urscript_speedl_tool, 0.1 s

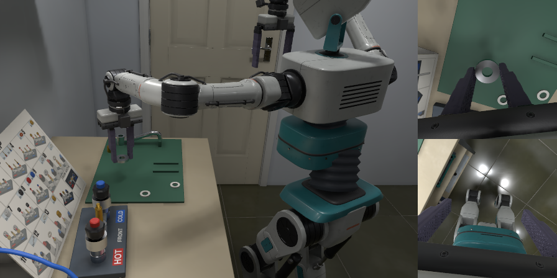R 243 323 1299, 0 100 0, 86 0 51, 128. L -248 591 1024, -1 100 0, 84 0 55, 43. Base. Camera 685, 3 45 89, 100 -6 0

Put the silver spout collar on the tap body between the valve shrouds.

speedl(in_tool([0.000, 0.000, 0.000, 0.00, 0.00, 0.00]), a=5) # right
rq_move(0) # right
speedl(in_tool([-0.216, -0.146, -0.114, 0.02, -0.03, -0.11]), a=5) # left
rq_move(181) # left
set_base([0.000, 0.000, 0.00])
